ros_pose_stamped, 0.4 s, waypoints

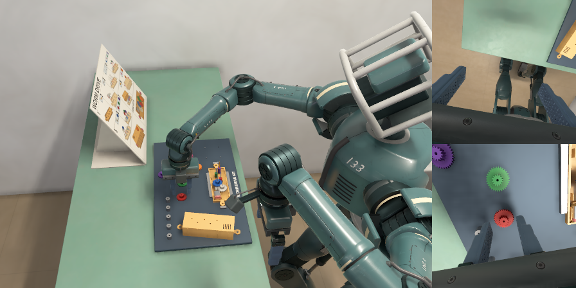R 529 -191 48, 0 0 -100, -100 0 0, 37. L 359 208 327, 0 0 -100, 0 -100 0, 110. Base. Camera 544 720 1047, -10 -74 -66, -99 11 2
right_pose: {position: {x: 0.5285, y: -0.1914, z: 0.0482}, orientation: {x: -0.708, y: 0.706, z: 0.000, w: 0.001}}
right_gripper: {position: 0.0372}
left_pose: {position: {x: 0.3589, y: 0.2078, z: 0.3266}, orientation: {x: 1.000, y: 0.000, z: 0.000, w: 0.000}}
left_gripper: {position: 0.1100}
base: {forward: 0.0000, left: 0.0000, turn_left: 0.000}

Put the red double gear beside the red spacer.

right_pose: {position: {x: 0.5287, y: -0.1913, z: 0.0294}, orientation: {x: -0.708, y: 0.706, z: 0.000, w: 0.000}}
right_gripper: {position: 0.0244}
left_pose: {position: {x: 0.3590, y: 0.2078, z: 0.3266}, orientation: {x: 1.000, y: 0.000, z: 0.000, w: 0.000}}
base: {forward: -0.0001, left: -0.0001, turn_left: 0.000}
